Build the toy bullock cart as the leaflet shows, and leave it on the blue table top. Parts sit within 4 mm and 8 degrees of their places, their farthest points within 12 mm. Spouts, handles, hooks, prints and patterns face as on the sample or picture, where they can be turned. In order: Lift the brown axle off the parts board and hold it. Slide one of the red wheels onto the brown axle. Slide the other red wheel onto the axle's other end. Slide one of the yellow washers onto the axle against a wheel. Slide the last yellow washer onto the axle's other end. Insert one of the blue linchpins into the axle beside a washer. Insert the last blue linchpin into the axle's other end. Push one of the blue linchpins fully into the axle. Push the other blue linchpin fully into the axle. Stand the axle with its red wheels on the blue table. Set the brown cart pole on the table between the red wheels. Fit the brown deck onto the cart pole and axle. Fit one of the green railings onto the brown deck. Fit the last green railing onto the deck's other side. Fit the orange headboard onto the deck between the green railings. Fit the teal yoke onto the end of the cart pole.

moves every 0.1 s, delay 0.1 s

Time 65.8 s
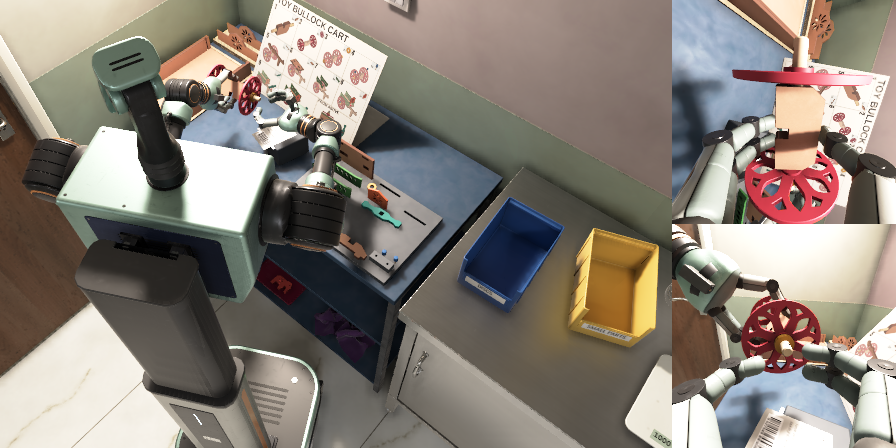C556 R454792542420507560559490580036t500472630i512526631m488526631e491772429 L428794553535565567530424558042t500544646i512485646m488485646e391779439

R541491466490503491500 L492501486496509502500
R542490466489503490500 L491503484495512503500
R542490466488504490500 L490505481494515504500
R543491466487504489500 L491505481494517505500
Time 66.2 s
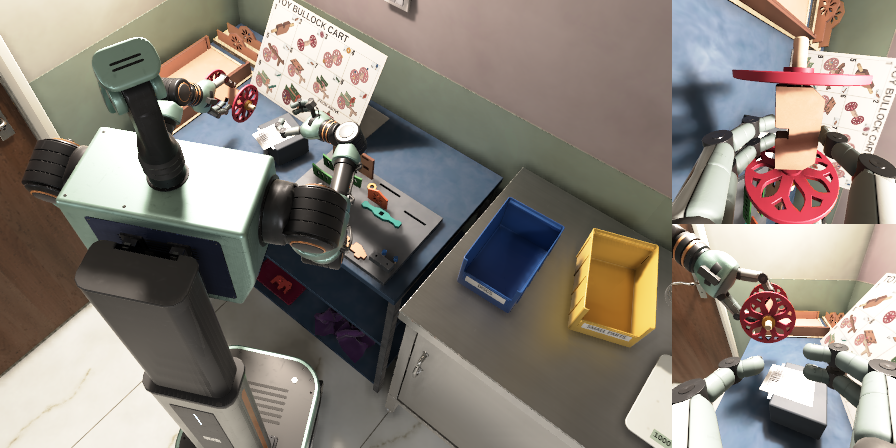C556 R472790528426526561562494578037t500472630i512526631m488527631e498780414 L425795547541570558540429557042t500544646i512485646m488485646e385780440

R543492467487504489500 L492506481494517506500
R543493468486504489500 L494507482494517506500
R542494469486504488500 L496507482494517507500
R539497472486504488500 L497507483494517507500
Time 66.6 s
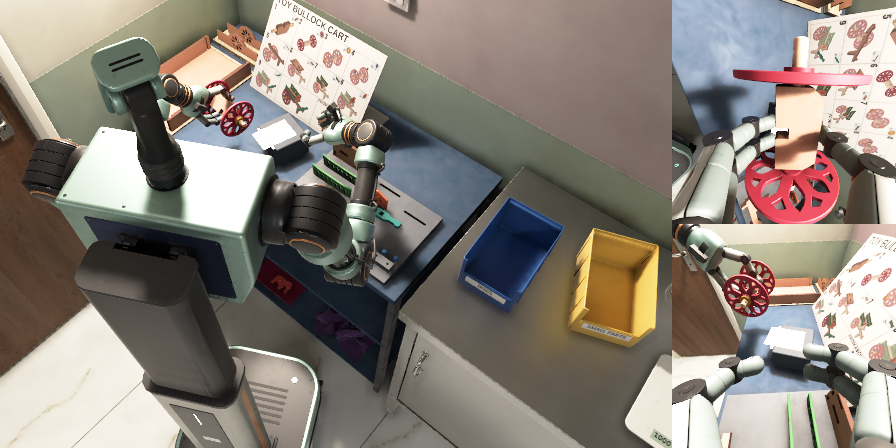C556 R490787514436550558567499575037t500472630i512526631m488527631e513781405 L422798539548578540560438550042t500544646i512485646m488485646e378779442

R536500475486504488500 L497508485495517507500
R535503478485504488500 L497508487496518507500
R533506481485504488500 L497508488496517508500
R531510484486504487500 L498507488497517508500
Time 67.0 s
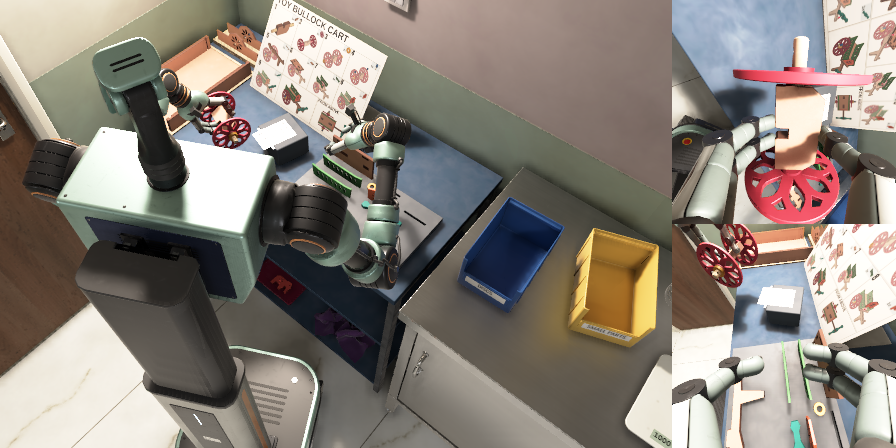C556 R507788503450572549571502570037t500472630i512526631m488527631e525777402 L420803533547586522578448536042t500544646i512485646m488485646e377777446

R530515487486504487500 L499507489498517508500
R527521491486504488500 L499507491498517508500
R523526495486504488500 L498506492498517508500
R520534500486504488500 L497505493499517508500
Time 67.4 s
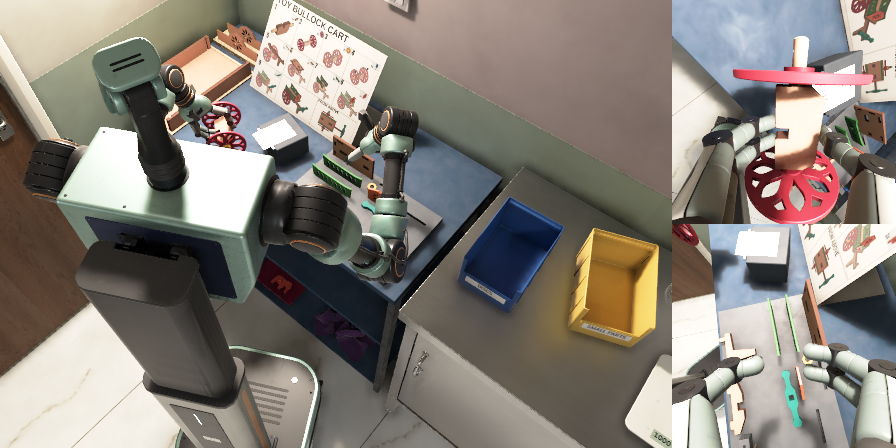C556 R521795497468588534576503565037t500472630i512526631m488527631e528775405 L420806528539592507590460516042t500544646i512485646m488485646e381776449

R517542505485504487500 L497505494500517509500
R512546510486504488500 L496505496500516509500
R508549514488504489500 L495503497500517508500
R504550515490503490500 L493502498501517508500
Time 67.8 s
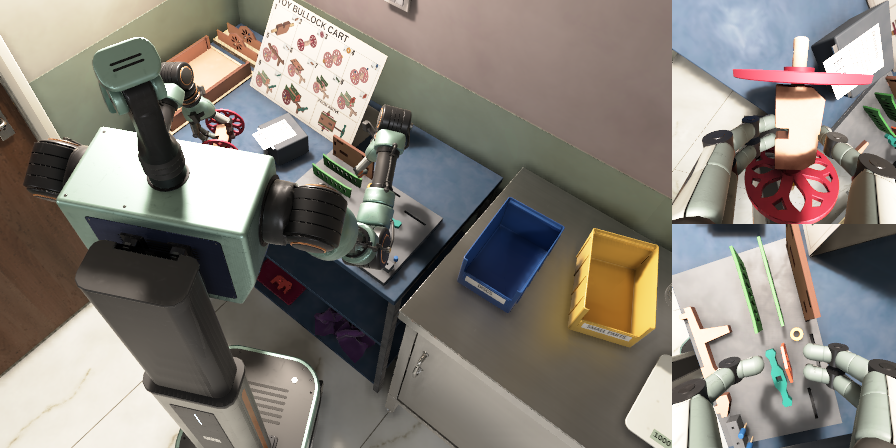C556 R529813499485598515580503559037t500472630i512526631m488527631e519776415 L418809526528596498596472493042t500544646i512485646m488485646e386774451

R500547514491503491500 L493502498502517508500
R498536509494502493500 L492500499503517508500
R498523504497501495500 L491499501503517508500
R499512500 L490498502503517508500
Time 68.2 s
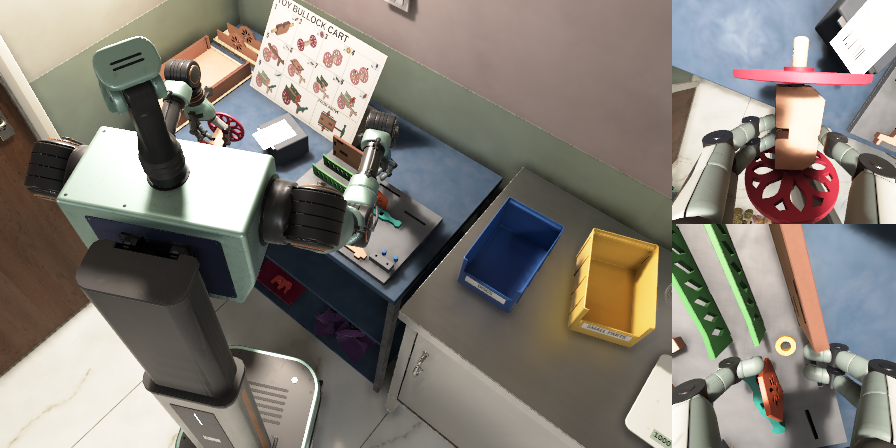C556 R531834504499600500583501556037t500472630i512526631m488527631e510771427 L414811526513599495592486465042t500544646i512485646m488485646e390772453

L490497502504517508500
L490496503505516507500
L491496504505517507500
L491495505505517507500
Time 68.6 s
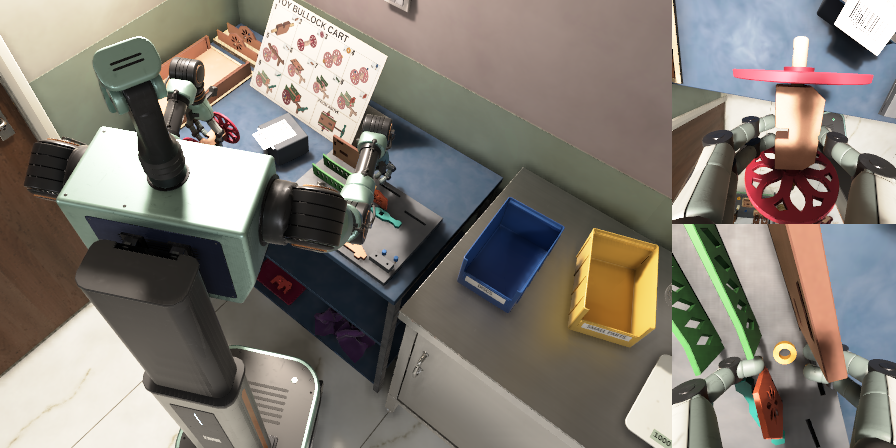C556 R530836504500600500583500556037t500472630i512526631m488527631e510771427 L411810527502600498583497444042t500544646i512485646m488485646e392772453

L492494506506517506500
L493493507507517506500
L495492507507517506500
L496490508507517505500
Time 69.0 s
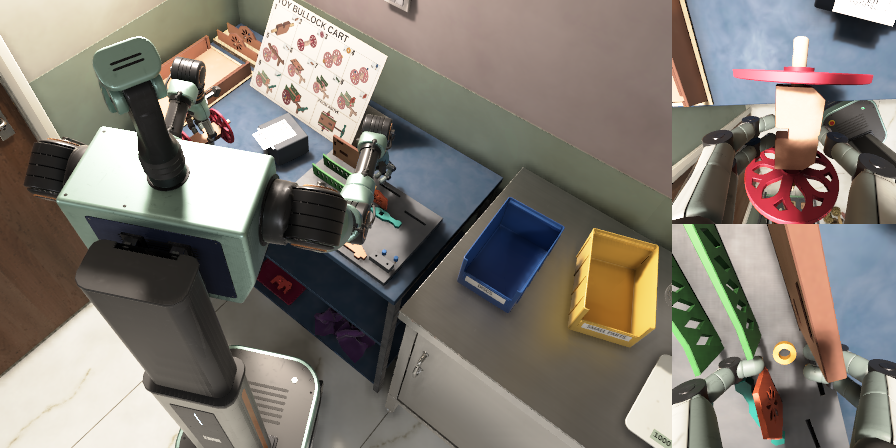C556 R530836505500600500583500556037t500472630i512526631m488527631e510771427 L407808530493599508566510425042t500544646i512485646m488485646e393773451

L497490508507516504500
L499490509507516504500
L501489509508517504500
L503488510509517503500
